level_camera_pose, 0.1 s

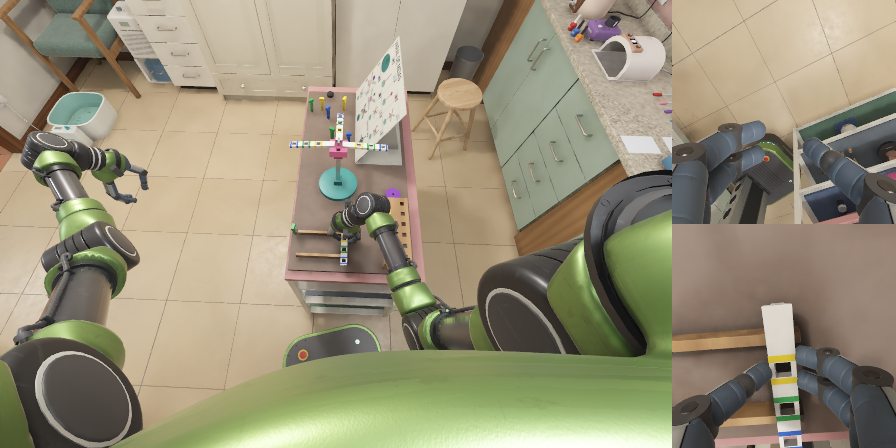R 31 888 379, 0 100 0, 100 0 -3, 17, tips 0 -18 144, 12 16 146, -12 16 146. L -607 726 463, 2 100 -7, 56 5 83, 31, tips 0 25 145, 12 -24 147, -12 -24 147. Base. Camera 934, 0 90 44, 100 0 0
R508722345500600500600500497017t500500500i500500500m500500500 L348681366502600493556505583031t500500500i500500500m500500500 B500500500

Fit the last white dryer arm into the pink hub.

R508722345500600500600500496001t500524488i500480492m500481491 Lt500499500i500501500m500501500
